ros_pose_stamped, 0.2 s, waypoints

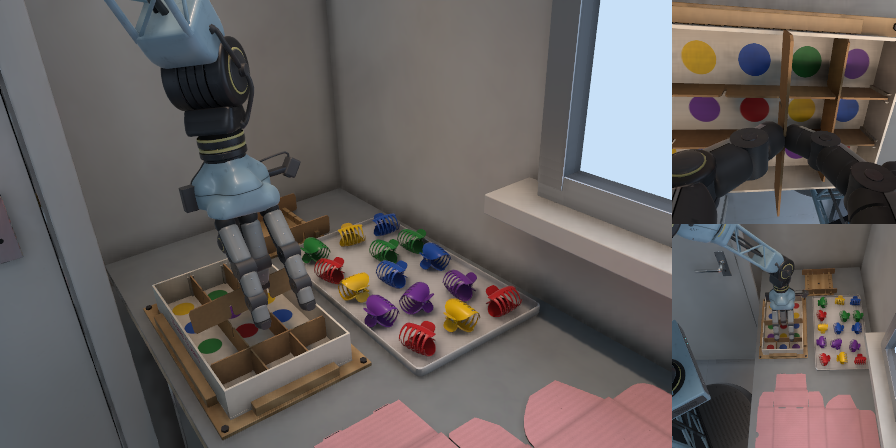R 575 56 104, -6 -10 -99, -49 -87 11, 0, tips 0 -11 175, 30 100 174, 0 8 177, -30 95 176. Base. Camera 47 -392 527, 77 45 -46, 47 -88 -8
pose: {position: {x: 0.5753, y: 0.0560, z: 0.1043}, orientation: {x: 0.966, y: -0.254, z: -0.016, w: 0.055}}
gripper: {position: 0.0000}
thumb: {thumb_x: 0.0000, thumb_y: -0.0107, thumb_z: 0.1746}
index: {index_x: 0.0303, index_y: 0.1000, index_z: 0.1741}
middle: {middle_x: 0.0000, middle_y: 0.0078, middle_z: 0.1768}
ring: {ring_x: -0.0303, ring_y: 0.0953, ring_z: 0.1758}
base: {forward: 0.0000, left: 0.0000, turn_left: 0.000}

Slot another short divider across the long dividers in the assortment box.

pose: {position: {x: 0.5723, y: 0.0539, z: 0.1021}, orientation: {x: 0.965, y: -0.254, z: -0.019, w: 0.061}}
gripper: {position: 0.0001}
thumb: {thumb_x: 0.0000, thumb_y: 0.0094, thumb_z: 0.1639}
index: {index_x: 0.0303, index_y: 0.0960, index_z: 0.1761}
middle: {middle_x: 0.0000, middle_y: -0.0234, middle_z: 0.1585}
ring: {ring_x: -0.0303, ring_y: 0.0956, ring_z: 0.1757}
